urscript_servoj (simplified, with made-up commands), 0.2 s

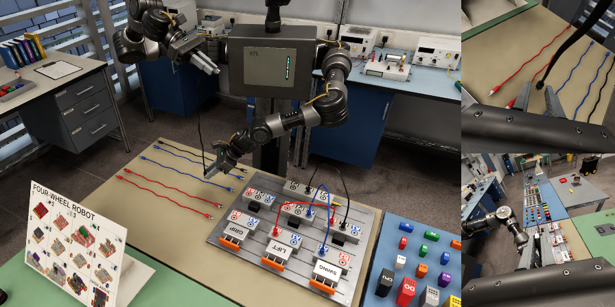R joints 108 41 -59 97 -67 27 97, 544 -119 563, 24 83 -50, 96 -28 0, 12. L joints 87 2 -109 89 -26 -9 -84, 524 -171 127, 16 -69 -71, -97 -23 0, 28. Torso joints 810. Base. Camera 1377 154 940, -75 -21 -62, -23 97 -4
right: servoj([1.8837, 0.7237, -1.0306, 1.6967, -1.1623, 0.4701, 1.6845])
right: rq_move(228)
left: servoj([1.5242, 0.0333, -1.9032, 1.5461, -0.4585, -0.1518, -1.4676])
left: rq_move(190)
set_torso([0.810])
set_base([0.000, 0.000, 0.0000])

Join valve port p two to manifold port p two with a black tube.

right: rq_move(255)
left: servoj([1.5112, 0.0176, -1.9075, 1.5216, -0.4517, -0.1513, -1.4773])
